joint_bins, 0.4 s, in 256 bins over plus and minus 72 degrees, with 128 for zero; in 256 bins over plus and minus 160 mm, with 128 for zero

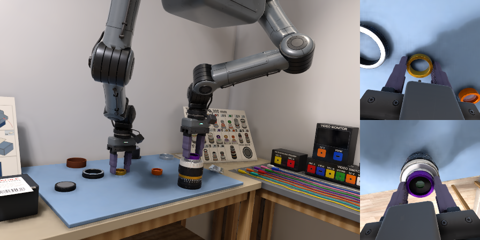R joints -48 -7 -40 110 64 -53 -33, 66 -52 129, 0 0 -100, -2 -100 0, 51. L joints -6 12 -36 83 -19 -70 54, 288 98 30, 0 0 -100, -1 -100 0, 47. Torso joints 761. Base. Camera -604 655 334, 73 -68 -10, -68 -73 9

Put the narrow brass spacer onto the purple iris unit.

128 128 128 127 126 128 130 173 128 128 128 128 128 128 128 92 128 128 128 128
